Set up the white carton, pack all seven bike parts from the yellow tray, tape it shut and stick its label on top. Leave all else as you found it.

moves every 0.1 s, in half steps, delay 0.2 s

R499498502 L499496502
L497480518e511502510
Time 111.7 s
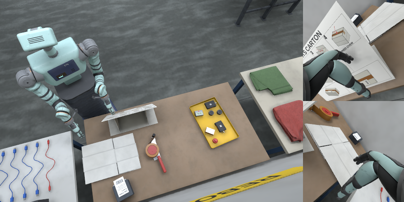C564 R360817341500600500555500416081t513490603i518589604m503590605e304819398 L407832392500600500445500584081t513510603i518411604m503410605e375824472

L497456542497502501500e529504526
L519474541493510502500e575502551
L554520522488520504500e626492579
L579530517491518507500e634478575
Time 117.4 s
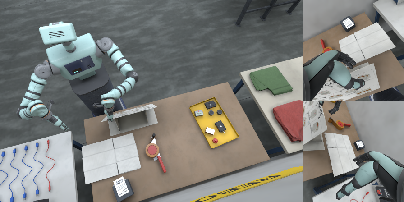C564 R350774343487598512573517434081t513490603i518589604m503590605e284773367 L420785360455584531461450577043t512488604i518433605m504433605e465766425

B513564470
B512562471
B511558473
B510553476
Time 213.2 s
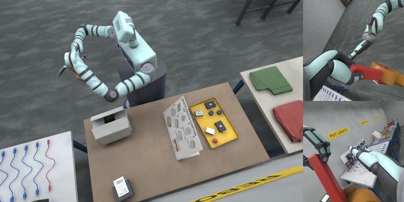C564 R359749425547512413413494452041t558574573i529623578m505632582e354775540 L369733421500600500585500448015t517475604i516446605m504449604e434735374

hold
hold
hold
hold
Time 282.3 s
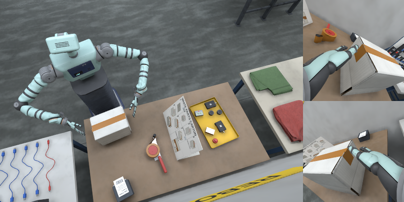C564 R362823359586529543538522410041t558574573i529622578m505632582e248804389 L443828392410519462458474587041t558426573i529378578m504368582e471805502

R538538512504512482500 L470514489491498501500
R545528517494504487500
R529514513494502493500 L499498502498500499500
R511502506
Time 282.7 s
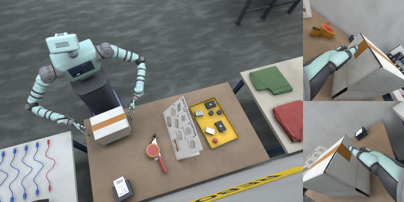C564 R370832360592512536533524409041t558574573i529622578m505632582e256822397 L437833389410511457456479587041t558426573i529378578m504368582e467813500

hold
hold
R497496501498500499500
hold
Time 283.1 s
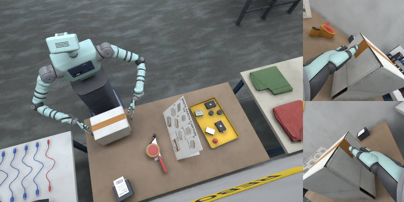C564 R373833361593511535532521408041t558574573i529622578m505632582e258824399 L437833389410511457456479587041t558426573i529378578m504368582e466814501

R505498504 L490498498
R515498510 L475498493
R521496512 L468496488
R518496509 L472496490
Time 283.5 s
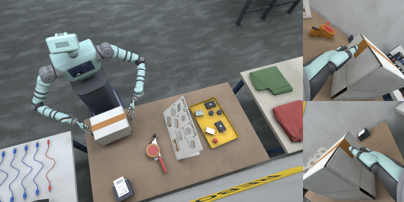C564 R374834362593511535533521408041t558574573i529622578m505632582e260826400 L436833388410511457456479587041t558426573i529378578m504368582e467814499

R516498508 L477496494
R514498509 L482498496
R510490508t498501501 L486490497
R506478507t497500502 L488478498
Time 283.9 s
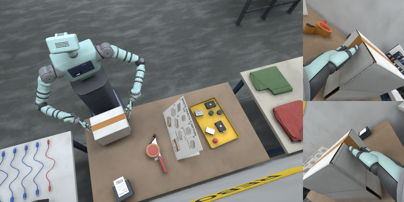C564 R378833363593511535532521408040t558575572i529622578m505632582e263829401 L431833386410511457456479587040t558425571i529378578m504368582e467813497

R504462506507498505500m501499502 L490462498508502501500
R506448507522498510500t500496504i501499501 L489448500523504506500t501504504
R506442507531496514500m501498503 L491442501532504512500t501504505m501501501
R506442507533496514500t501494505i501499502 L494444500534504513500
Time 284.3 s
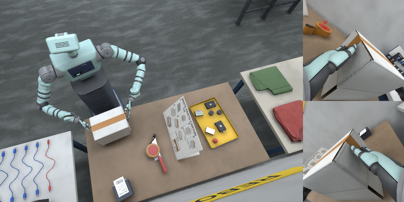C564 R378828364593511534531526408037t555579569i528623577m504633580e265831401 L430828385411511456455474586038t557423569i529378578m504367581e473801494

R505446504533496514500t500495505i501499502m501498503 L494446498534506511500t501505506e521386461
R506450502533496514500t503492506m501498503 L495450496536506511500t502507506
R508456501533494514500t503492506 L495456496536504513500t501506507m501502502
R508464501533494514500t503492506i501499501m501498503 L494464493534504513500t502507507
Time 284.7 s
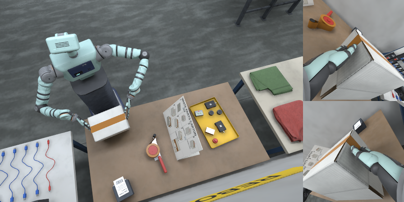C564 R379817363592511537526552419038t554577570i529623578m504633581e266823390 L430817385409511459460448576038t557423570i529377578m504367581e479776488

R508470501533496514500t503493506 L495470492534506513500t502507507
R509474499533496514500t505491507i501500500 L495476492536508513500t501508508m501501502
R510480495533494514500t506490507 L493482489536508513500t500507507
R511486493533494514500t506490507i500501498 L492486486534506513500t500507507m500501502e494498464
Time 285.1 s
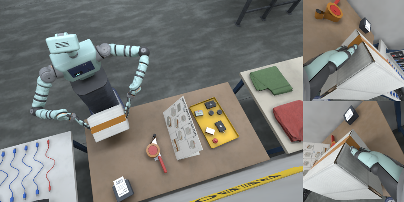C564 R379810362591511539519574435039t555575571i529622580m505631583e268812380 L431810383408511462467426559039t558425571i529378578m505368582e478766483

R510490495534494513500t506490508m500499501 L492490486534506513500t500507507e493510461
R511494493534496513500 L492496486534508513500t502508507m499501501e491522454
R513500494536496513500t504491507m499500500 L493500485533508514500e491530456
R515506493536494511500t502492506m499501498 L493508485535506515500t502509507e488536451
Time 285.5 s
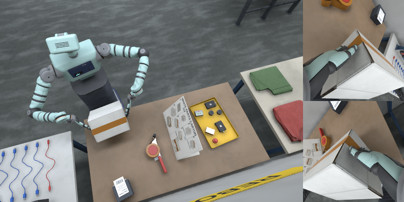C564 R380809359590511542510590457040t557574572i529621580m506631584e271804374 L433808381407510465476410537039t557425571i529378578m506368583e477767477

R514510490534494511500m498502497 L494512483535506515500e484538445
R514516490534494511500 L494516481532506516500t502509508e480542444
R514522490534494511500t503493506i500503496m498502496 L494522481532506516500t501508508e475546440
R514530490534496511500m499502496 L492532480532506516500t501508508m499500500e468550437
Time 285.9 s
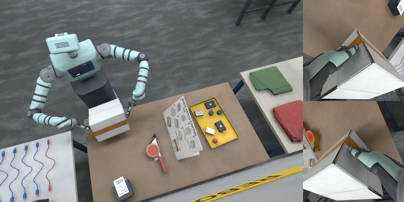C564 R382812356589509544499598482040t557574572i529621580m506631584e277801370 L435811377406509468486402512040t557426572i529378578m505369583e475774468

R516538491534496511500i500502497m499502495 L492540480532506516500e461552432
R517544489534496511500t503492507i500500499m500502495 L494544481532506518500m500499499e454554429
R514544492527496508500m500503494 L490546486524506515500e454554440
R511540500515496501500i500501499m500503494 L488542493512506509500e465548463
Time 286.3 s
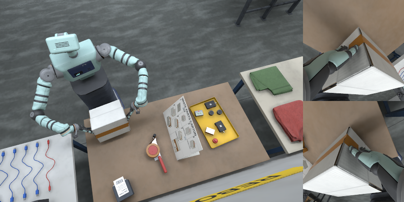C564 R383820352589507546489599508041t558574572i529623578m504631583e284801368 L436820373405507470497401486041t558427572i529378578m504369582e468784456

R501528503503496497500t501491508i500502497m500501496 L494528498500506504500e473538475
R489506496498498495500m501500499 L510506497495508502500e476524474
R481496493492500493500t500493506i500501499m501500500 L514496503489508500500e485518488
R478498501483498489500t500497503 L510498512481506495500t501505504e503524516
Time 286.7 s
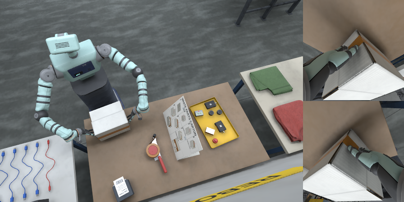C564 R383828350588506546485598516045t560570575i529622579m504632582e286804369 L438828371404506472501402478043t558428575i529378578m505368581e464791451

R477498511473498488500t498504497 L509498521471502491500t500498498e514528542
R477498517468500488500t498508494 L507498526467500490500t500494494
R482502519466500487500t497507494 L502502529466500487500t499493494
R488508515465500485500 L498508523464500487500
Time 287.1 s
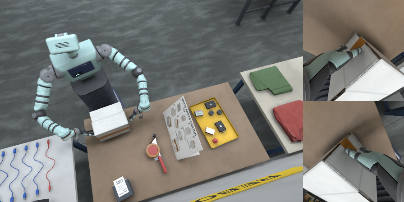C564 R379828350589507546493600500047t560568578i529623578m505631583e277806373 L441828374404506474495400495047t558433578i529378578m505368581e467796460

R493512512465500485500t499502498e479536528 L497512514464500487500
R495516513466500487500m500501499e484538530 L496514511466500487500t500499499
R495516513466500487500 L495516513466500489500
R495514513467500486500 L494516515466500489500
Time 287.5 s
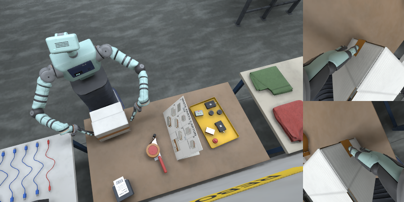C564 R376831353590509544503596473042t557573573i529623578m505631583e271813379 L440831378405509471484404521042t558427573i529378578m505368581e469802471

R494514515467500486500 L494516515466500487500
R495514513466500487500 L495514513466500487500
R497516514466500487500 L493514512464500487500
R497516514467500486500 L493516512464500487500
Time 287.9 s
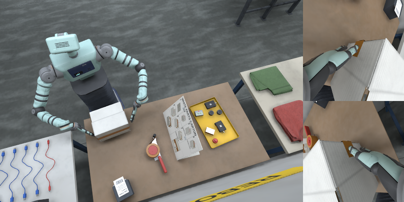C564 R375835356590511541513585449042t558573573i529623578m505632582e267820387 L440835380406511469475415546041t558426573i529378578m505368581e467810481

R495514513465500485500 L493516512466500487500
R495514513464500487500 L493516512466500487500
R495516513466502487500 L493516512466500489500
R495516513467502486500 L495516513466500487500
